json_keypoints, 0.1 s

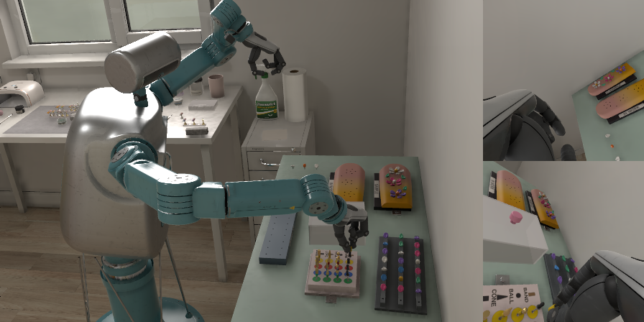R 623 -455 85, 5 3 -100, 88 47 6, 0, tips 15 34 125, 16 53 126, 6 44 71. L 515 83 336, 0 0 -100, -100 0 0, 7, tips 18 -31 106, 18 -63 108, 7 -43 74. Base. Camera 338 -1524 879, 4 89 -45, 99 -9 -9
{"right": {"points": [616.8, -458.5, 204.6, 613.9, -459.2, 84.2, 631.5, -449.9, 85.4], "thumb": [14.9, 34.0, 124.7], "index": [16.4, 52.8, 125.9], "middle": [6.3, 43.7, 71.3]}, "left": {"points": [514.8, 83.3, 455.7, 501.4, 83.2, 335.7, 528.8, 83.1, 335.8], "thumb": [17.5, -30.6, 106.3], "index": [17.9, -62.9, 107.9], "middle": [6.6, -43.2, 73.6]}, "base": [0.0, 0.0, 0.000]}

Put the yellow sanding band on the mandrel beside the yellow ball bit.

{"right": {"points": [617.1, -458.5, 203.7, 614.6, -459.7, 83.3, 632.3, -450.3, 84.5], "thumb": [15.5, 39.2, 123.7], "index": [16.5, 53.2, 124.7], "middle": [6.3, 43.7, 72.0]}, "left": {"points": [514.6, 83.5, 456.0, 501.1, 83.4, 336.0, 528.6, 83.2, 336.0], "thumb": [17.4, -30.4, 106.5], "index": [18.5, -63.0, 107.9], "middle": [6.6, -43.2, 73.4]}, "base": [0.1, -0.3, 0.000]}
